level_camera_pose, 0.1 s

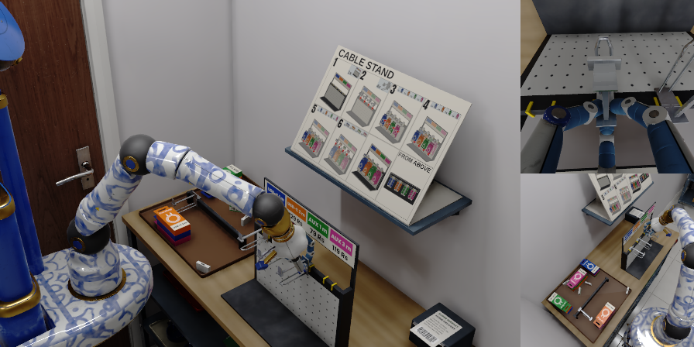R 114 1064 1247, 37 88 32, -16 -27 95, 9, tips 0 -11 146, 11 6 146, -12 7 148. Base. Camera 1290, 0 54 84, 100 0 0
R528766562537588532484473595009t500500500i500500500m500500500 B500500500

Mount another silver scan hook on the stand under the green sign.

R528766562537587532484472595019t500494500i505503500m495503499
